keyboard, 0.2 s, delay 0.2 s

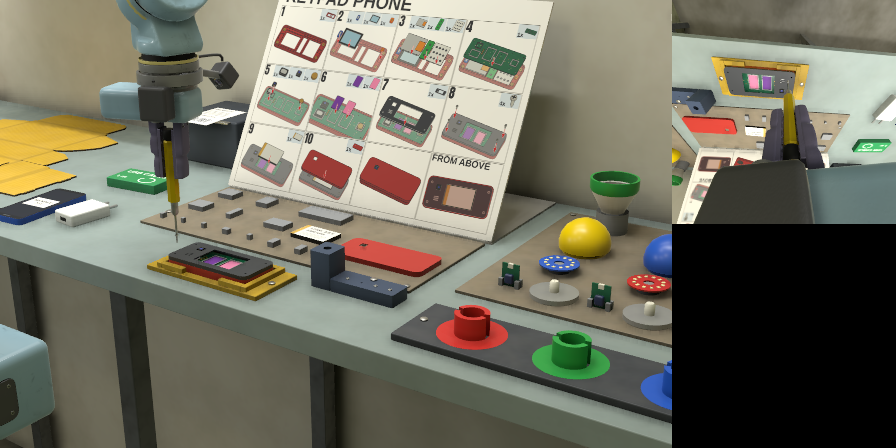R -180 301 1035, 0 100 -1, -95 0 33, 12. Base. Camera 421, -1 34 94, 100 2 0

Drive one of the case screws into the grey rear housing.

> f2 w1 x12
